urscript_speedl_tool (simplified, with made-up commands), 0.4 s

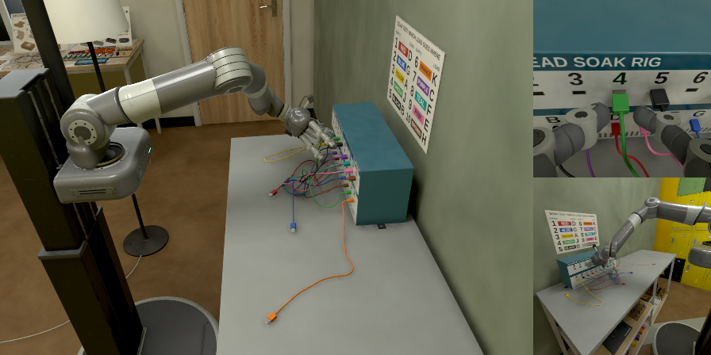R 188 733 1336, 84 53 -9, -8 -4 -100, 22, tips 0 -24 176, 30 125 157, 0 21 178, -30 130 152. Base. Camera 893, -3 55 83, 100 5 0

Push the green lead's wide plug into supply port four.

speedl(in_tool([-0.007, 0.003, -0.010, 0.06, 0.01, 0.02]), a=5)
rq_move(220)
set_thumb([0.000, 0.005, -0.001])
set_index([0.000, 0.000, 0.000])
set_middle([0.000, 0.000, 0.000])
set_ring([0.000, -0.010, 0.010])
set_base([0.000, 0.000, 0.002])
